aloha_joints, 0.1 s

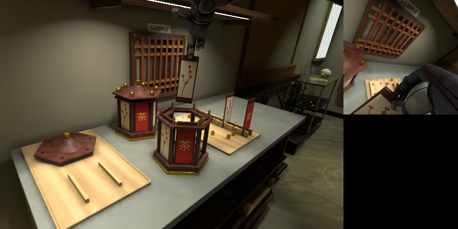R joints 117 2 -122 80 82 -76 113, 588 16 373, 8 1 -100, 82 -57 6, 0, tips 13 32 104, 20 45 105, 5 45 105, -9 35 47, -18 35 43. Torso joints 851. Base. Camera -11 465 446, 78 -50 -37, -52 -85 6
[2.039, 0.043, -2.135, 1.404, 1.438, -1.326, 1.965, 0.00, 0.013, 0.032, 0.104, 0.020, 0.045, 0.105, 0.005, 0.045, 0.105, -0.009, 0.035, 0.047, -0.018, 0.035, 0.043, 0.851, 0.000, 0.000, 0.000]

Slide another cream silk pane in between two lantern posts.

[2.052, 0.016, -2.178, 1.416, 1.461, -1.280, 2.008, 0.00, 0.014, 0.044, 0.100, 0.019, 0.039, 0.102, 0.005, 0.038, 0.101, -0.008, 0.035, 0.047, -0.018, 0.035, 0.043, 0.851, 0.000, 0.000, 0.000]
